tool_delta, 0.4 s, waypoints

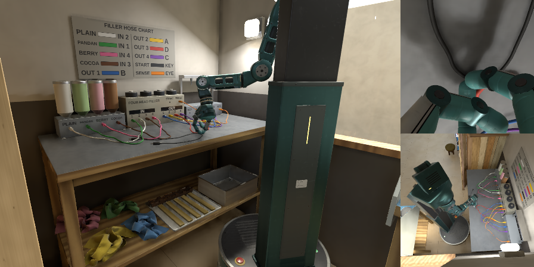R 10 285 1103, -16 94 30, -43 -34 84, 11, tips 0 29 107, 6 3 146, -5 3 146. Base. Camera 298, 0 25 97, 100 -1 0

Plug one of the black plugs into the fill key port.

R496498503500500500505t500500499i485492489m514492489 B500500500
